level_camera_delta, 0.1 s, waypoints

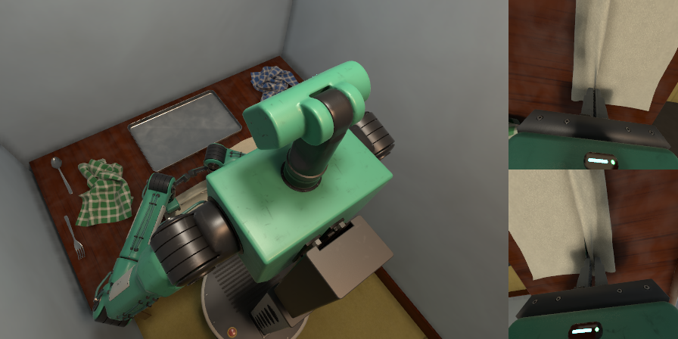R -52 1169 587, 0 100 0, -57 -1 83, 7. L -218 1164 465, 1 100 1, 56 0 -83, 2. Base. Camera 1996, 8 87 49, 100 -9 0

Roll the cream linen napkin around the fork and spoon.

R502503497500501499498 L502502497500500500501 B500500500
